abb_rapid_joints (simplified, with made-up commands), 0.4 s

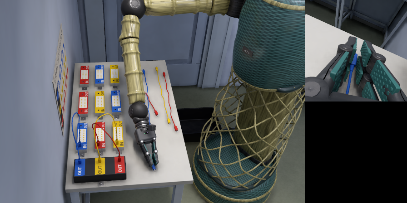R joints 94 26 50 93 65 -15 22, 800 100 32, 27 87 -42, 96 -29 0, 11. Torso joints 714. Camera 1385 810 1219, -46 -58 -68, -81 59 4
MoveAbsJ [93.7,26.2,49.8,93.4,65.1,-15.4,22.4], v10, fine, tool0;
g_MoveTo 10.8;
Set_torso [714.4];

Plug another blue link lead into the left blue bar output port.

MoveAbsJ [99.8,26.5,45.5,96.0,60.5,-16.4,29.5], v150, fine, tool0;
g_MoveTo 0.3;
Set_torso [715.7];
